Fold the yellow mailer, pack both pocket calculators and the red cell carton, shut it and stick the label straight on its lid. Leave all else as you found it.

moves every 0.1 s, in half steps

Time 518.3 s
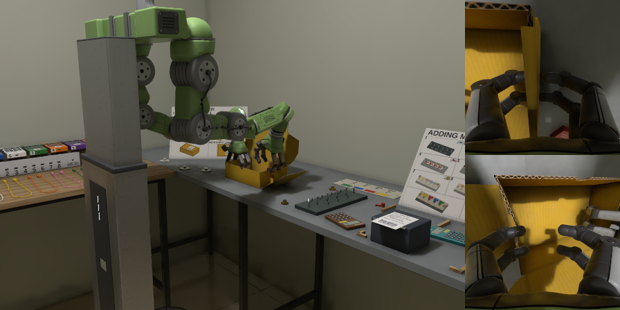C512 R535607683478593530442463572045t518469631i518530631m482530631r482470631e498552607 L505622719500600500437500577010t518506623i518481628m482480628r482501627e442565676

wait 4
Rr500488504
Rt500498502
hold
hold
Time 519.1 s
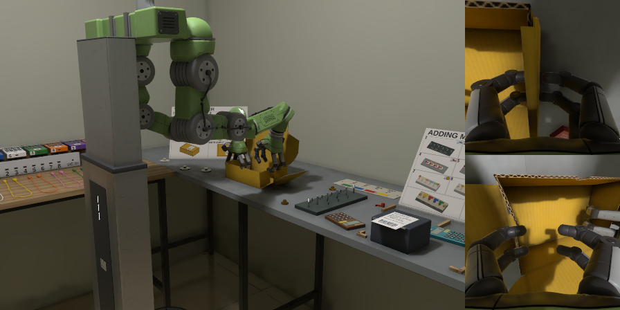C512 R535607683478593530442463572045t519470631i518530631m482530631r482469631e497552607 L505622719500600500437500577010t518506623i518481628m482480628r482501627e442565676

Rt500498501
hold
hold
hold
Rr500489505
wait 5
Rt500497501
hold
hold
Rr500489504 Lt500504503i500514492m500514492r500487491
L495504503t500514506i500502499m500502499r500507501
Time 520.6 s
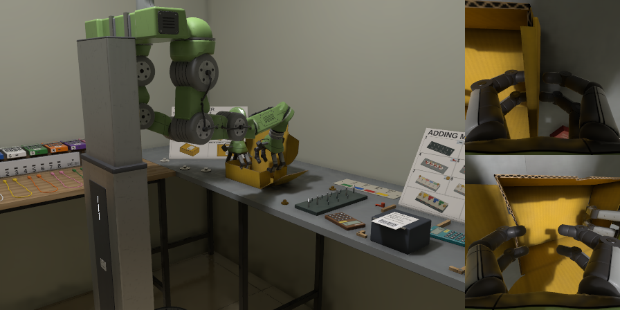C512 R535607683478593530442463572045t518469631i518530631m482530631r482469631e497552607 L505622719500600500437500577011t518507624i518481628m482480628r482501627e442565676

L496506501t500520505i500491502m500491502r500523504
Lt500518504i500488503m500489502r500525504
Rr500490504 L497490504t500511502i500488502m500488502r500523502
L502468502i500494501m500494501r500512500
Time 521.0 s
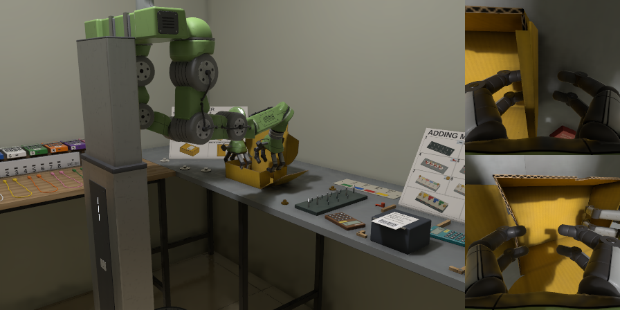C512 R535607683478593530442463572045t518469631i518530631m482530631r482469631e498552607 L504621720500600500437500578044t518529631i518469631m482469630r482527630e441565676

L502452498i500499500m500498500
R499520496t500498501 L503444494498500500500m500501500r500502500
L508446491496500497500
L512454488493500495500
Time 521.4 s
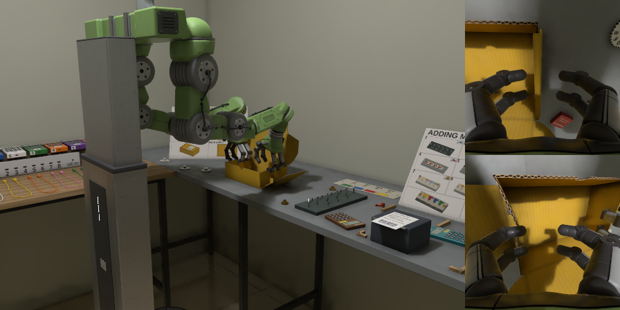C512 R535607683478593530442463572045t518470631i518530631m482530631r482469631e497552607 L505609718502600499437502578045t518530631i518469631m482469630r482531630e442560676

L518464479487500492500
Rt500498502 L523472471483500491500
L525484470485500490500
Rr500491504 L525496472487500490500
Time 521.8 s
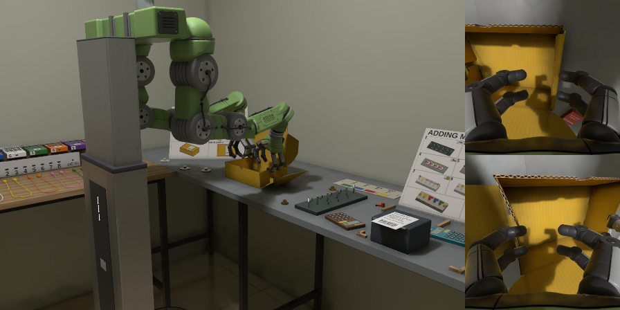C512 R535607683478593530442463572044t518470631i518530631m482530631r482469631e497552607 L510604713508599490438513577045t518530631i518469631m482470630r482531630e442557677

L520506475489500492500
L518512479491500494500
L510518487
L505522495
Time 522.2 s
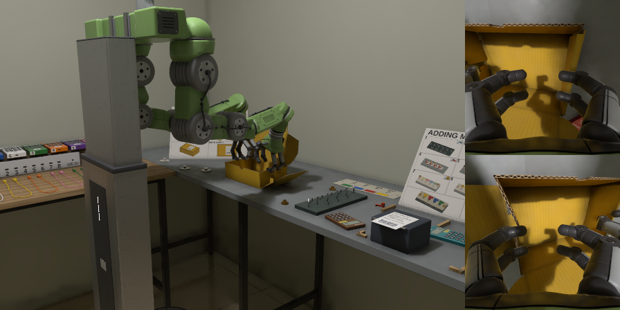C512 R535607683478593530442463572044t518470631i518530631m482530631r482469631e497552607 L513606709512598484439520576045t519530629i518469631m482470630r482530630e443558676

L502524498
L500530498t500501502
Rt500496501r500492503 L503532496502500502500
Rr500493503 L503532496503500505500t500502504r500501502
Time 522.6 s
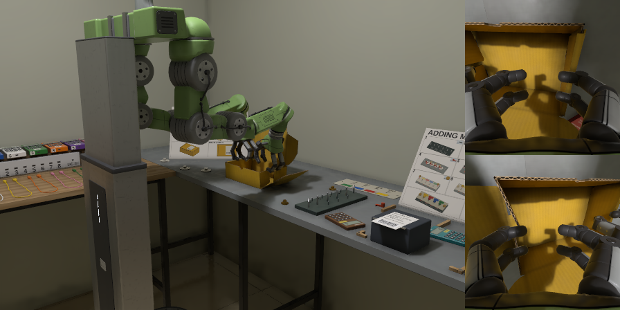C512 R534607683478593530441462572044t518471631i518530631m482530631r482468632e498552607 L513607709511599487438517577044t519529628i518469631m482470630r482530629e443558676

L500524498494500499500t500502504
Rr500494502 L500512498484502489500t500503505r500502502
L500510498484502489500
hold
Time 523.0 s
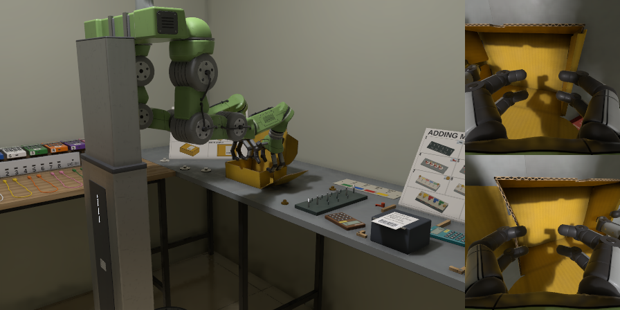C512 R534607683478593530442462572044t518470630i518530631m482530631r482469631e498552607 L514606708513598483439521576045t519530630i518469631m482470630r482531631e443558677

Rr500494502 Lr500501501
hold
R500518498 Lt499502503
R500504498t501496502
R503484494
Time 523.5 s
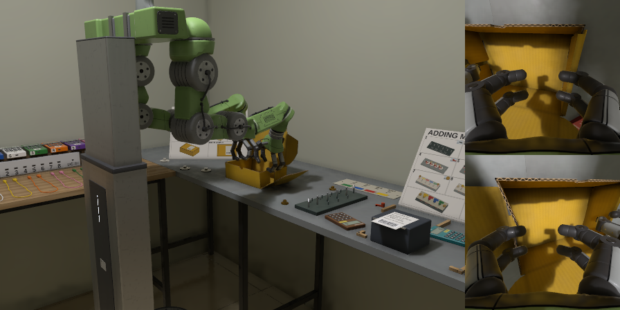C512 R534607682477593530442462572046t519468631i518530631m482530631r482465633e498552607 L514606708513598483439522576045t518530630i518469631m482470631r482531631e443558677

R515474482
R528470466t500501500r500503499
R546478441502500502500t499502499r500505498 Lr500501500
R562484419503500505500t499502499r500505498
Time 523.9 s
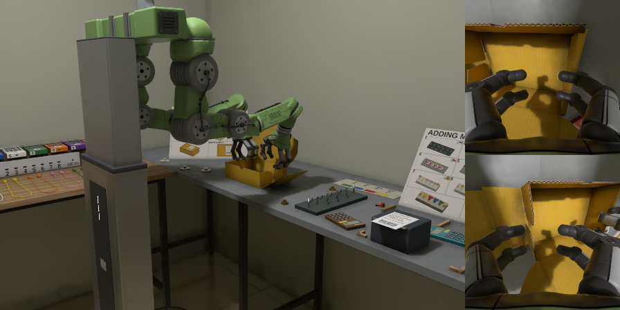C512 R540601675476592531442461571046t519468632i518530631m482530631r482466632e499549603 L514606708513598483438522576045t518530630i518469631m482470630r482531631e443557677

R574488405503500505500 Lt500503503
R579494399r500502499
R579500399 Lr500500499
R575508401
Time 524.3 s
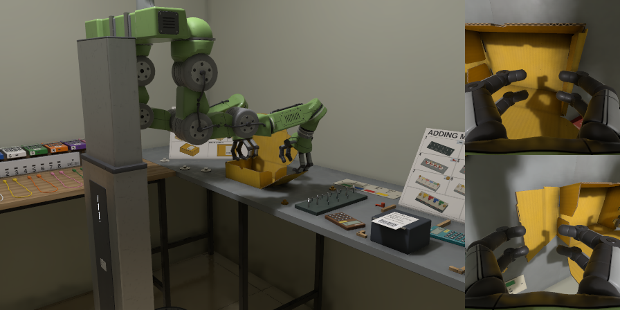C512 R559600651474591533443458571045t518469631i518530631m482530631r482469631e506547597 L514606708513598483439522576045t518530630i518469631m482470630r482531631e443557677

R567516412
R557526426 L498518498497500495500t500502504
R541536446
R530544462496500497500
